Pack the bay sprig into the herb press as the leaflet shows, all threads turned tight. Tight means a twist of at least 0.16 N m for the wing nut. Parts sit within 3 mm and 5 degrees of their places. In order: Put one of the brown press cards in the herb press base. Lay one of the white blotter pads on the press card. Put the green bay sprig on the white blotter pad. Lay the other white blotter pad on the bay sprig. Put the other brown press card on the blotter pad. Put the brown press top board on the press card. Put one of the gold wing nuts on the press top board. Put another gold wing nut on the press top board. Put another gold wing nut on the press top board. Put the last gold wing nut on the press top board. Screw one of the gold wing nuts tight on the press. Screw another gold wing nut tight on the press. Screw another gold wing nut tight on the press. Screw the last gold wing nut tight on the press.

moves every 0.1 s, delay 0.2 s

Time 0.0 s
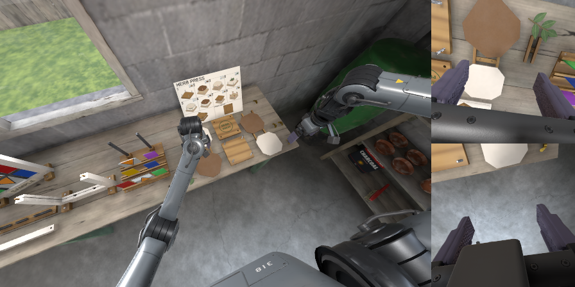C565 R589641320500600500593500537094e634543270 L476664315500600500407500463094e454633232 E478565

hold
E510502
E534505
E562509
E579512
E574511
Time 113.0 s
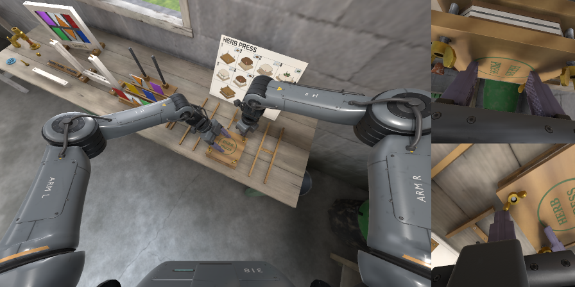C569 R532661324500600500426500433000e585561283 L509663311564570469543500590070e413580284 E500569

R506500483
R499495492
R499491497500500500514
R499492500
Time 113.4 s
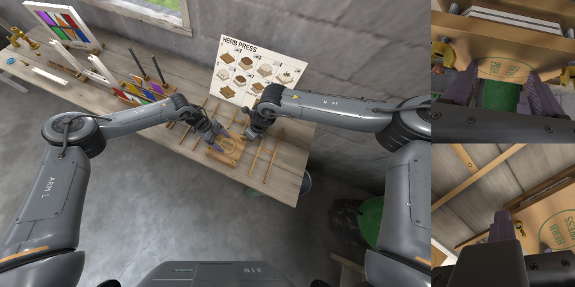C569 R539661315500600500426500433000e595561279 L509663311564570469543500590070e413580284 E500569

R498496500
hold
hold
hold
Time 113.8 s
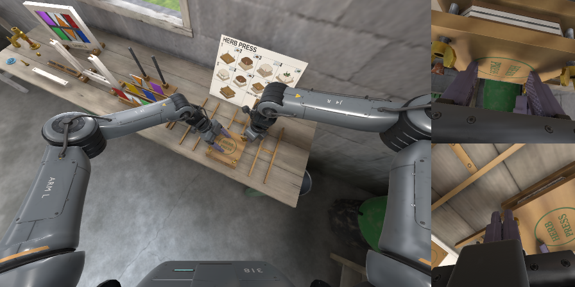C569 R539658315500600501426500433006e595559279 L509663311564570469543500590070e413580284 E500569

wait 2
R489500502499486500500
R480500505499474500500
R483502505500480500500
R492505502
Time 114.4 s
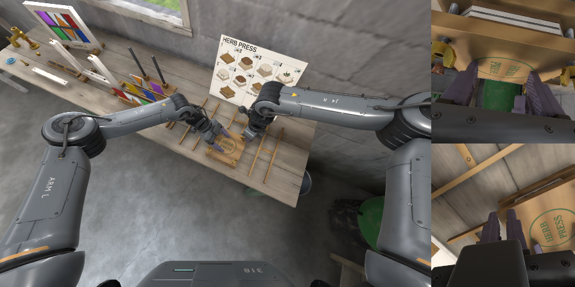C569 R535658315500600500436500423014e593559280 L509663311564570469543500590070e413580284 E500569

R496508500
R499510500500503500500
R500507500500516500500
R500503499500531500500
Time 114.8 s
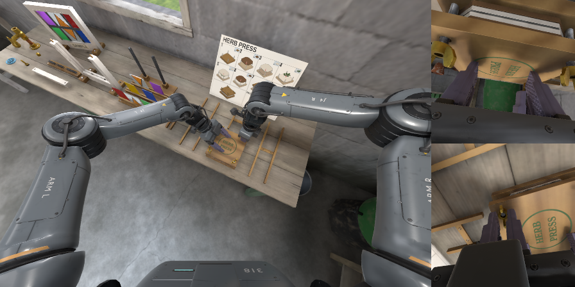C569 R531661317500600500445500416014e588559282 L509663311564570469543500590070e413580284 E500569

R500500499500538500500e502506499 Le500501499
R500500500500539500500
R500500500500538500500
R500501499500538500500e501501500
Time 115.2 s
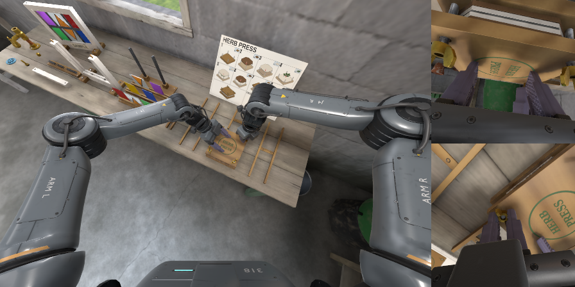C569 R532662317500600500418500443014e589563282 L509663311564570469543500590070e413580284 E500569

R500501499500539500500e500496501
R500500499500536500497
R500500499500523500500
hold
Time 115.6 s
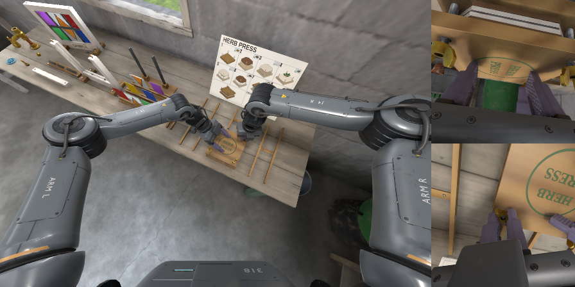C569 R532662317500600500400500505015e589564282 L509663311564570469543500590070e413581284 E500569

hold
R500500500500501500497
hold
R500500500500501500497
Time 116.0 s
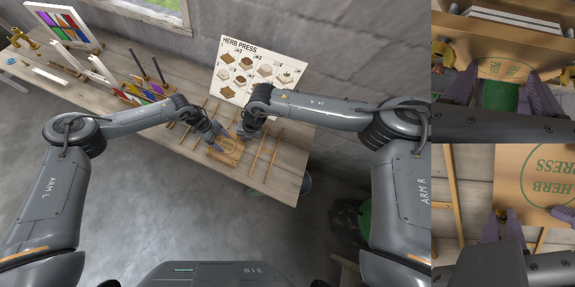C569 R532662317500600500402500517013e589565282 L509663311564570469543500590070e413581284 E500569

hold
R500500500500501500497
R500500500500501500507
hold
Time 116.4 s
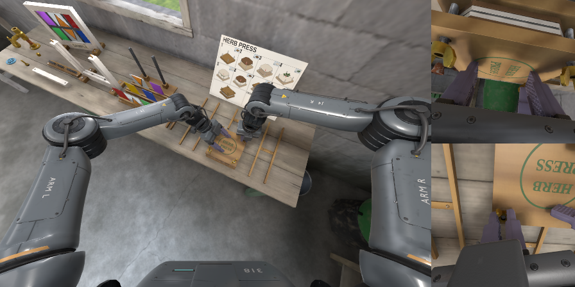C569 R532662317500600500402500518011e589565282 L509663311564570469543500590070e413581284 E500569

hold
hold
hold
hold
R500499499
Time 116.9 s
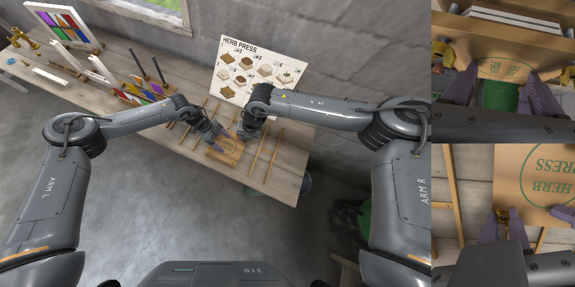C569 R532662317500600500402500518019e589565282 L509663311564570469543500590070e413581284 E500569

R499491497e501488500
R498483493e501481499
R493485480500502500500e504485498
R488492466500504500481e504494498
R485497456499504500500e502493499
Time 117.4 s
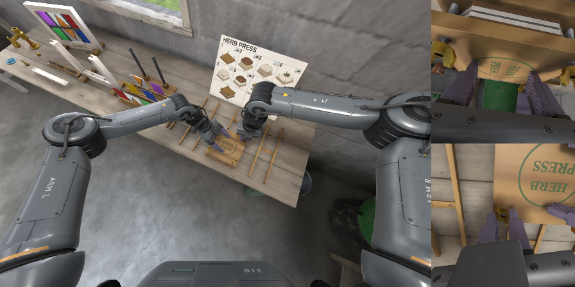C569 R531658315500600500402500518019e590561281 L509663311564570469543500590070e413581284 E500569

R484497452499505500500e495489501
R484498451500505500500e493493502
R484499453500505500500
R488504464499504500500
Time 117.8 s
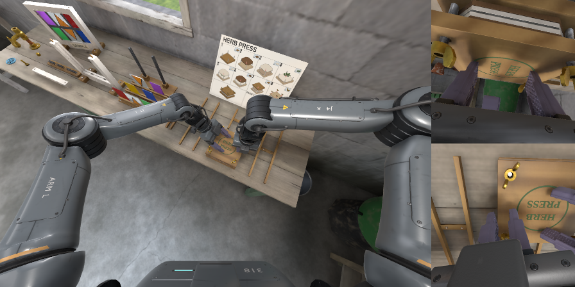C569 R525656298500600500403500525019e590557281 L509663311564570469543500590070e413581284 E500569

R492509478
R497512489
R499511497
R500507500
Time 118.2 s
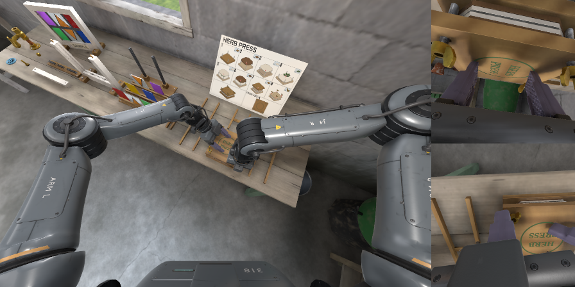C569 R520657282500600500405500530000e586558283 L509663311564570469543500590070e413581284 E500569

R500503500500501500500
hold
hold
R486500504500499500500
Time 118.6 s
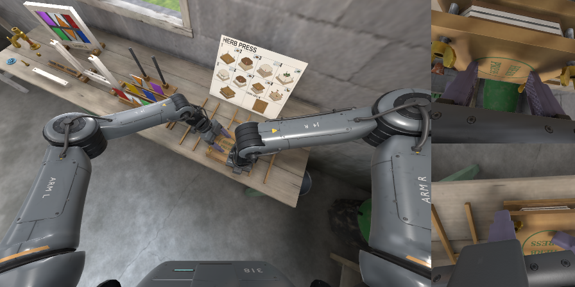C569 R519661281500600500405500531000e586561283 L509663311564570469543500590070e413581284 E500569

R474499508
R478499509
R490500512
R503501524
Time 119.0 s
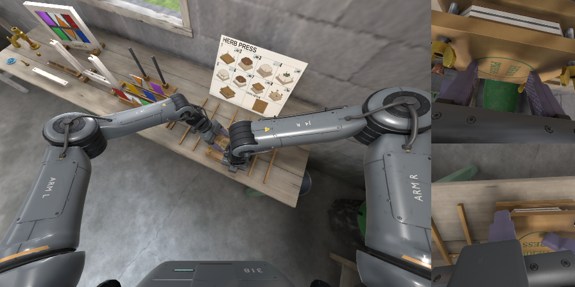C569 R514660283500600500405500530000e580561285 L509663311564570469543500590070e413581284 E500569

R510500534
R513500528e510494498
R514500512
R521501499
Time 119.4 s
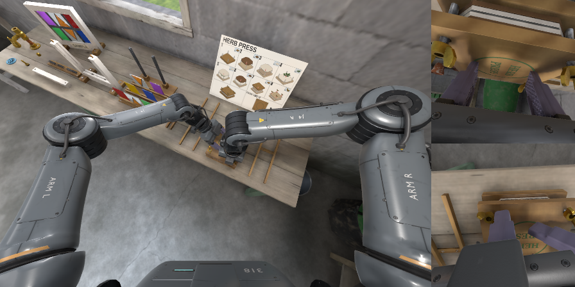C569 R513660293500600500405500530000e579561285 L509663311564570469543500590070e413581284 E500569

R528501492
R524501489
R511500486
R498500475
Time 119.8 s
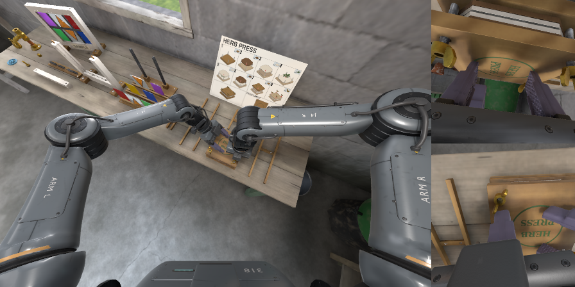C569 R522661295500600500405500530000e587560283 L509664311564570469543500590070e413581284 E500569

R490501465
R487501471
R486500487
R479500501e480498507
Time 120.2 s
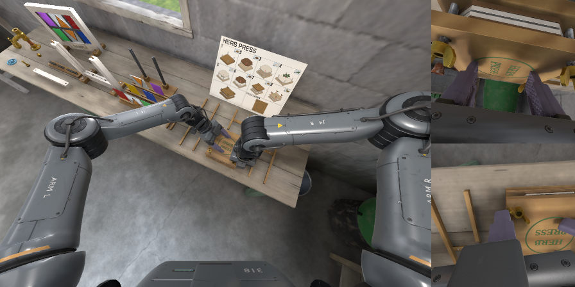C569 R523662285500600500405500530000e589561282 L509664311564570469543500590070e413581284 E500569

R472500507
R477500511
R488499513
R503500524
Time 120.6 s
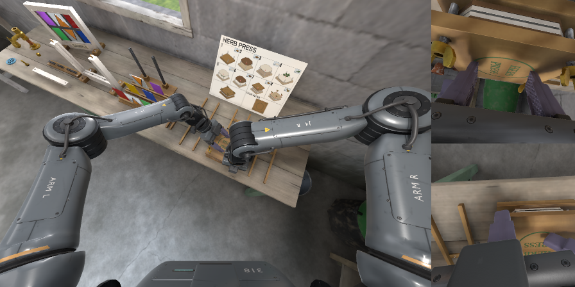C569 R514661283500600500405500530000e580561285 L509663311564570469543500590070e413581284 E500569

R510500534
R513500529
R514500513
R521501499
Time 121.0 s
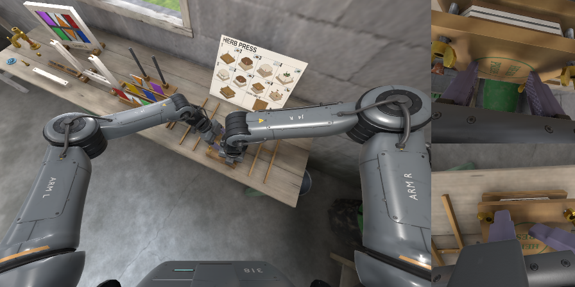C569 R513661293500600499405500530000e579561285 L509663311564570469543500590070e413581284 E500569

R528501492
R524500489
R511500486
R498501475e499498500
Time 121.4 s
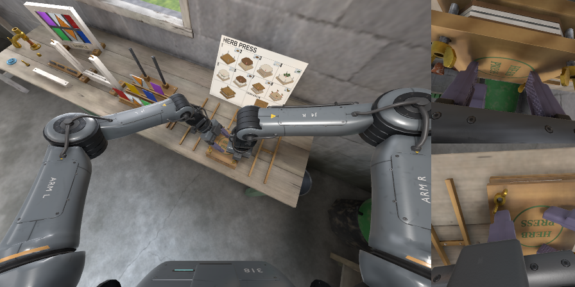C569 R522661295500600500405500530000e587560282 L509663311564570469543500590070e413581284 E500569

R490501464
R487501471
R486501487
R479500501
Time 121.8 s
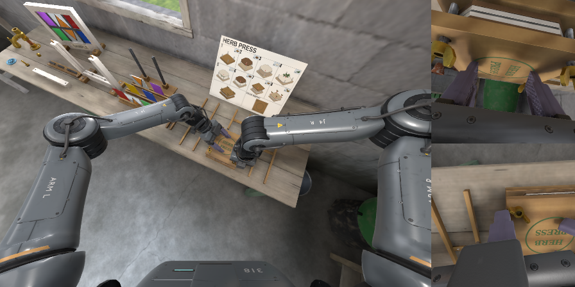C569 R523661285500600500405500530000e589560282 L509663311564570469543500590070e413581284 E500569

R472500506
R479500506
hold
R500500500
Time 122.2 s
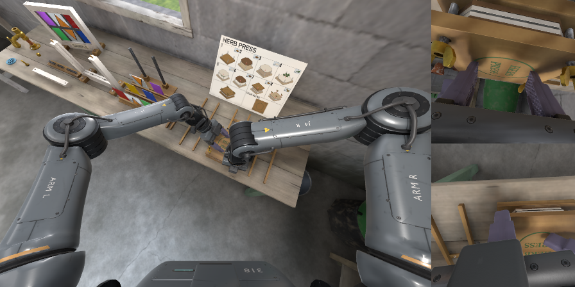C569 R514661283500600500405500530000e580561285 L509663311564570469543500590070e413581284 E500569

hold
hold
R498500504
R497501511
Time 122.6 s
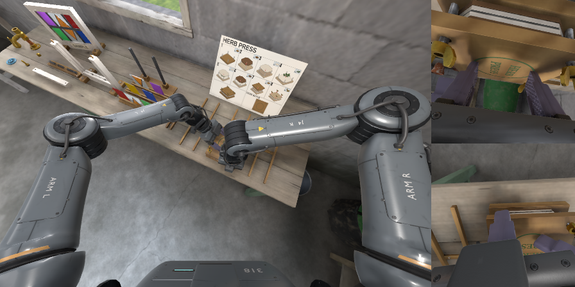C569 R512661284500600500405500530000e579562285 L509663311564570469543500590070e413581284 E500569

R503501525
R510500535
R513500528
R514500512
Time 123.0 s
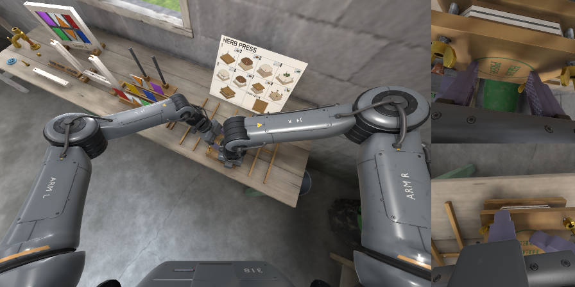C569 R512662289500600499405500530000e578562285 L509663311564570470543500590070e413581284 E500569

R521500499
R527500492e525494492
R523500489
R511500486
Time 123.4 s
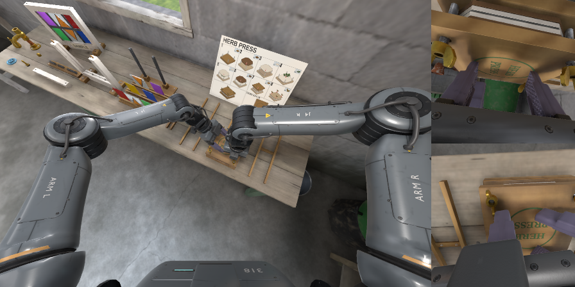C569 R519662296500600500405500530000e584561284 L509663311564570469543500590070e413581284 E500569

R497501475
R490501465
R487501471
R486500486
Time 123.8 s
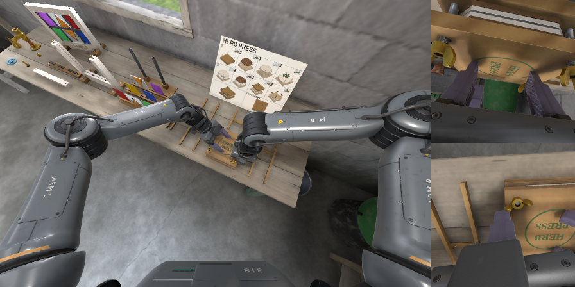C569 R524662289500600500405500531000e589561281 L509664311564570469543500590070e413581284 E500569

R478500500
R472500507
R477500511
R488500514
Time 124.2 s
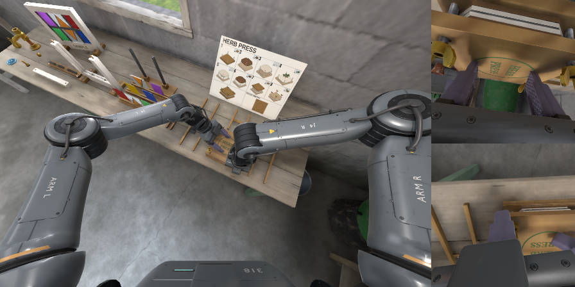C569 R518662282501600500405501530000e583562284 L509664311564570469543500590070e413581284 E500569

R502500524e501495500
R510500534
R512500528
R513500513
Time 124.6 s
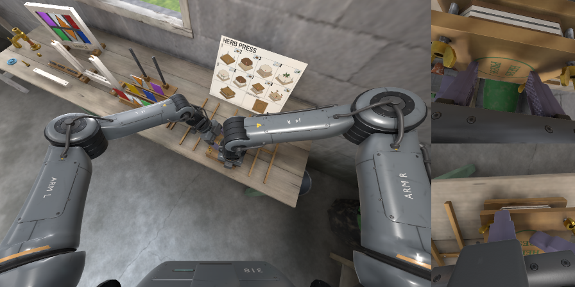C569 R512662289500600499405500530000e578562285 L509664311564570470543500590070e413581284 E500569

R521500499
R528500492
R524500489
R512501486
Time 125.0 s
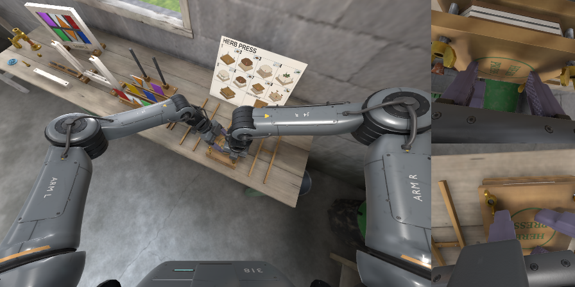C569 R518663296500600500405500530000e584561284 L509664311564570469543500590070e413581284 E500569

R498501475
R490501465
R487501471e490501504
R489499486e489497504
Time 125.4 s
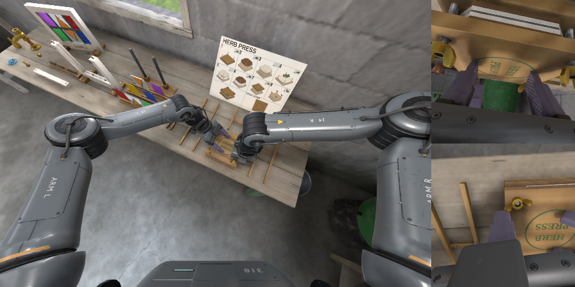C569 R525663291500600500405500531000e590562281 L509664311564570469543500590070e413581284 E500569

R493494496
R497490499500500500514
R500493501
R500496502
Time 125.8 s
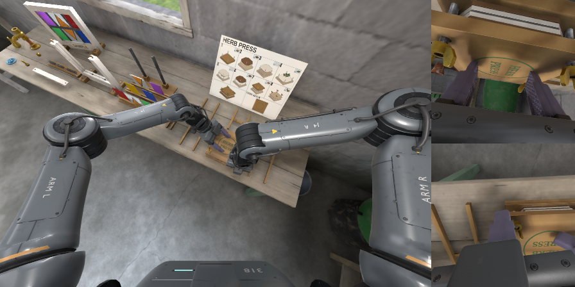C569 R520661281500600500405500530000e586560283 L509663311564570469543500590070e413581284 E500569

hold
hold
hold
hold
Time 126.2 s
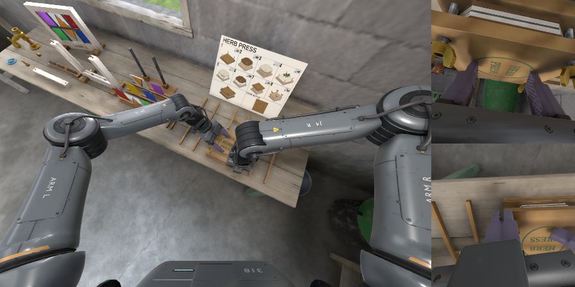C569 R520659282500600500405500530012e586559283 L509663311564570469543500590070e413581284 E500569

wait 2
R497501510500485500500
R495501520500472500500
R496502517500479500500
R498504509
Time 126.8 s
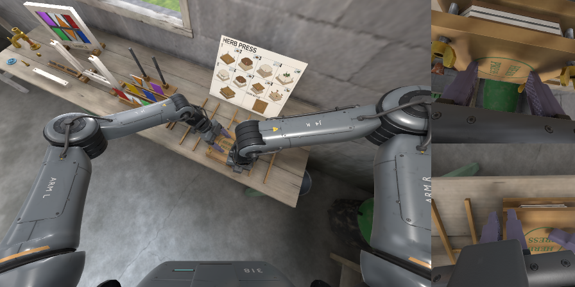C569 R519659284500600500402500521014e585559283 L509663311564570469543500590070e413581284 E500569

R499508503
R499511501500503501500
R500507499500517501500
R500502499500532500500
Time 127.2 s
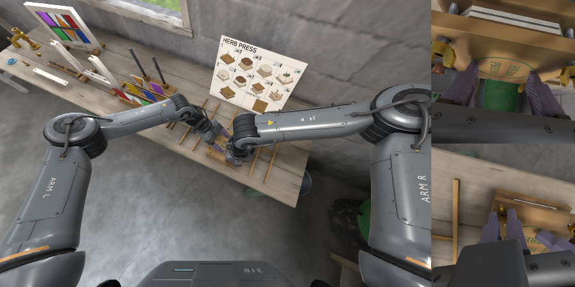C569 R518661289500600500400500503014e583559284 L509663311564570469543500590070e413581284 E500569

R500500500500538500500e500505499
R500501500500539500500
R500500499500539500500
R500500499500540500500
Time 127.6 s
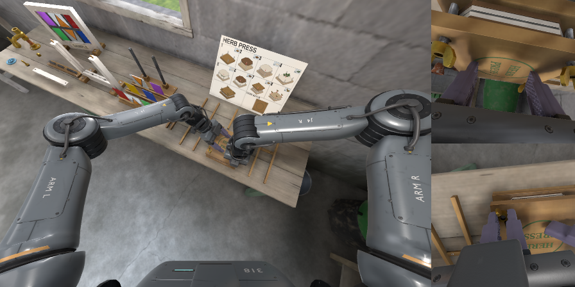C569 R518662289500600500409500542014e584562284 L509663311564570469543500590070e413581284 E500569

R500500499500540500500e500502500 Le500501499
R500500499500537500497e496493501 Le500502499
R500500500500523500500
hold
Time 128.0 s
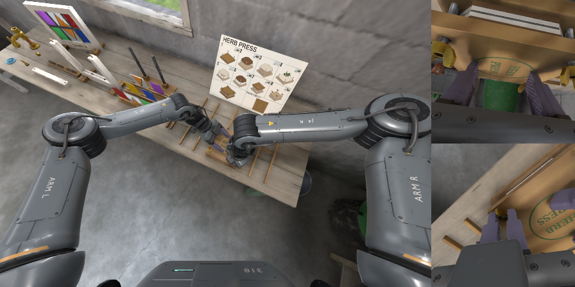C569 R518662289500600500449499586015e585564283 L509663311564570469543500590070e413581284 E500569

hold
hold
R500500500500501500497
hold
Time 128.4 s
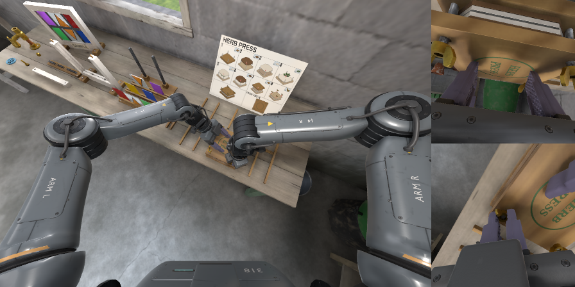C569 R518662289500600500466500594013e585563283 L509663311564570469543500590070e413581284 E500569

R500500500500501500497
hold
R500500500500501500507
hold
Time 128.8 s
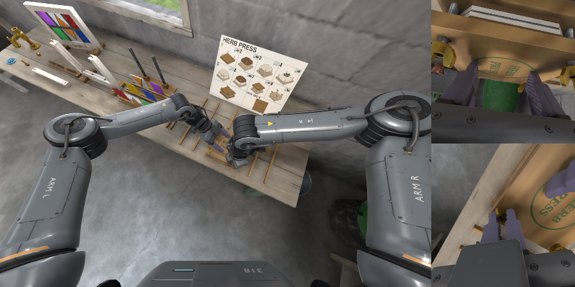C569 R518662289500600500466500594012e585563283 L509663311564570469543500590070e413581284 E500569

hold
hold
R500499499
R500495499 L499502499
R500490499 L499501499
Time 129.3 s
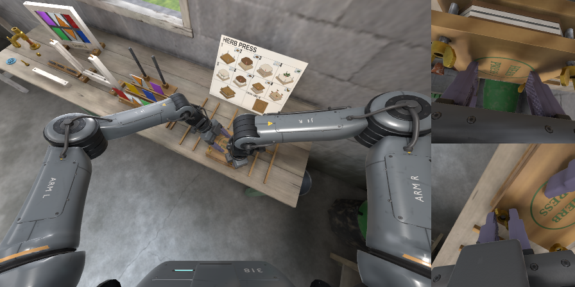C569 R518662289500600500467500594019e585563283 L509663311564570469543500590070e413581284 E500569

R500488500 L499499499e500495502
R499489500 L498495499
R499493500 L495482501
R499496501499501502540 L493470502501501502500
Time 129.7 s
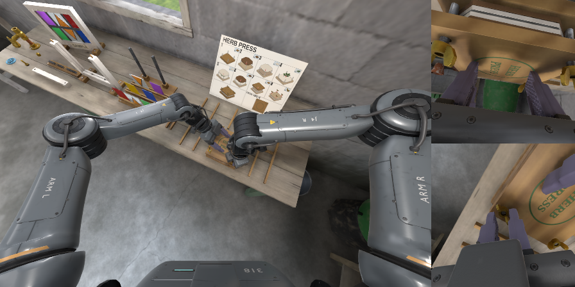C569 R518658289500600500467499594019e585561283 L509663311564570469543500590070e413580284 E500569

R496495504498505510540 L490470497502503507500
R494492507497510518540 L490476491504505512460
R493491511497516525540e552514476 L490487485507508517460
R490493514497522529540e554522468 L488496481511511521460
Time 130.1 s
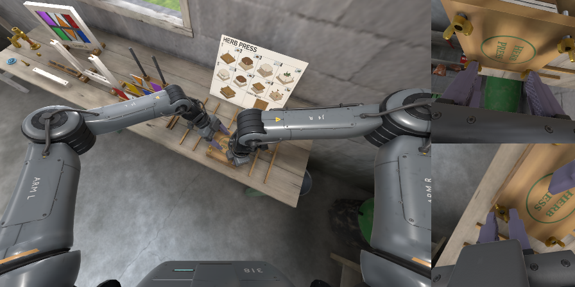C569 R517656289496600499469499595019e590561282 L507654311562573470544500590070e410572284 E500569

R490496517499526529540e552527463 L487502479514513522500
R491499518501528528527e542531463 L485506479516515523500
R492504520502529525500e532532466 L485510481519516522460
R494511519502528521500e522530472 L487514485519515519460
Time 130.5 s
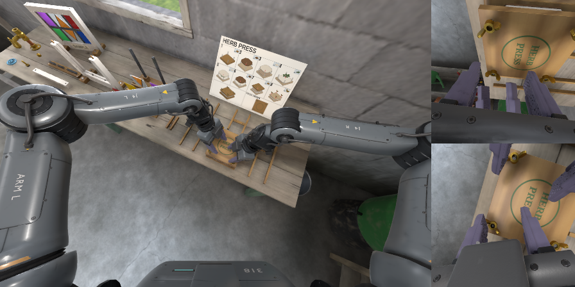C569 R513654295460592502497496600050e611570269 L502650304536590474555501583064e416559286 E500569

R497518513502521513500 L491517489513511513471
R499523507502512506500 L496518494507506507500
R499521504501505503500 L498516499503503503500
R499515501 L499512500
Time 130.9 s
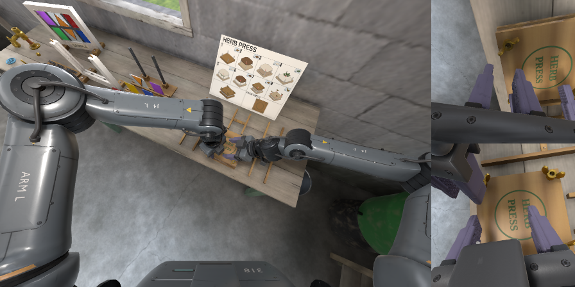C569 R511657303437573528540500591070e621581258 L495655296502600497573500568027e429551287 E500569

R500508500 L500507500
hold
hold
hold
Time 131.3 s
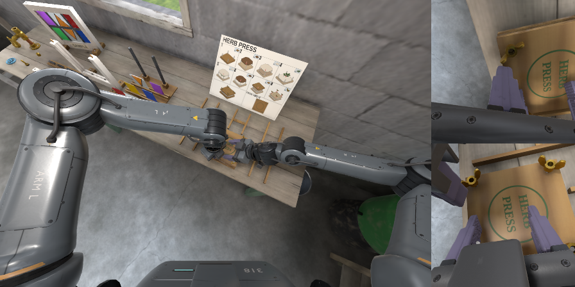C569 R510663304436570532544500590070e620586256 L495660295500600500575500566000e432554288 E500569

L504500503
L507500507
L506500509
L503500510
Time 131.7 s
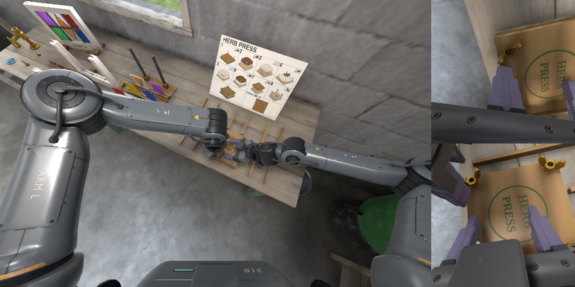C569 R510663304436570532544500590070e621586256 L496660297500600500575500566000e432554288 E500569

L502500506
hold
L500500500
hold
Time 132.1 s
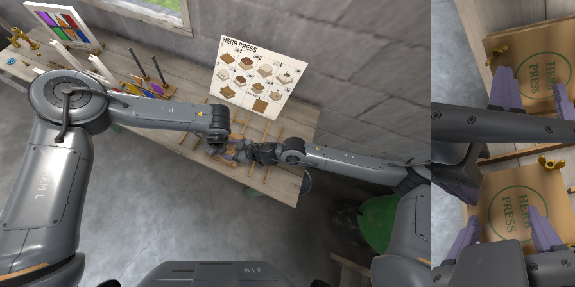C569 R510663304436570532544500590070e621586256 L497660300500600500575500566000e435554288 E500569

L498500498
L489500490e490494499
L480500484
L479500488
L483500497
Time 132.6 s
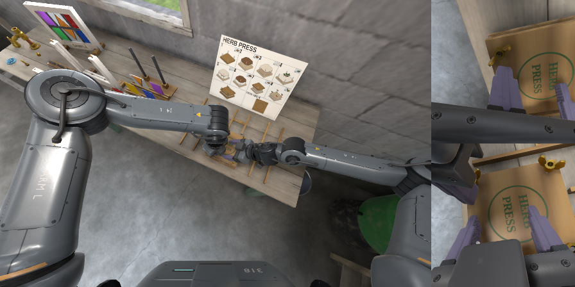C569 R510663304436570532544500590070e621586256 L495660298500600500575500566000e433553287 E500569

L480500514
L475500526
L482500525
L497500518
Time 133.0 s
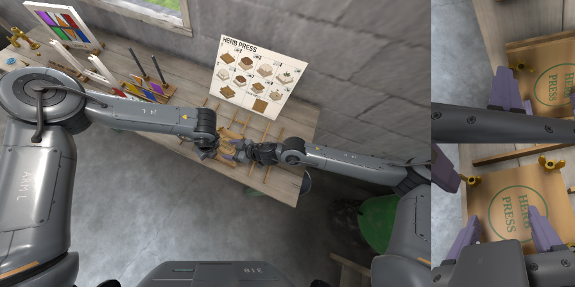C569 R510663304436570532544500590070e620586256 L488660296500600500575500566000e425552287 E500569

L512501517
L521501520
L521500514
L517500502
